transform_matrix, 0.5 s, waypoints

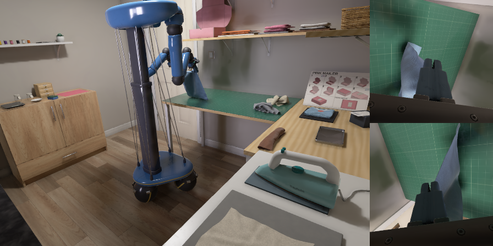R 443 -120 1097, 57 0 -82, -82 -1 -57, 2. L 442 130 1097, 57 0 -82, 82 0 57, 2. Base. Camera -1194 -1401 1380, 70 62 -36, 65 -76 -6
right matrix: 0.006 -0.821 0.571 0.443 -1.000 -0.006 0.001 -0.120 0.003 -0.571 -0.821 1.097; gripper: 0.002
left matrix: 0.000 0.822 0.569 0.442 1.000 0.003 -0.004 0.130 -0.005 0.569 -0.822 1.097; gripper: 0.002
base: 0.000 0.000 0.000

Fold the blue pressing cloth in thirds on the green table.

right matrix: 0.005 -0.631 0.776 0.498 -1.000 -0.006 0.002 -0.119 0.004 -0.776 -0.631 1.177; gripper: 0.003
left matrix: -0.004 0.633 0.774 0.498 1.000 0.001 0.004 0.130 0.002 0.774 -0.633 1.177; gripper: 0.000
